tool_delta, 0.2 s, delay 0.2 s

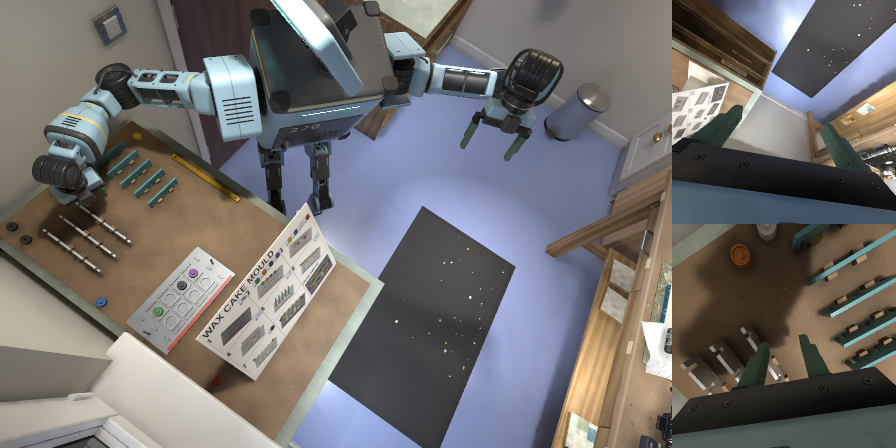R -536 1058 496, -3 98 17, 76 -9 64, 42. L 516 695 544, -6 94 -33, 98 0 -20, 110. Base. Camera 1974, 16 90 40, 98 -18 0

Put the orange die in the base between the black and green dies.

R575479511499504534500 L500500500
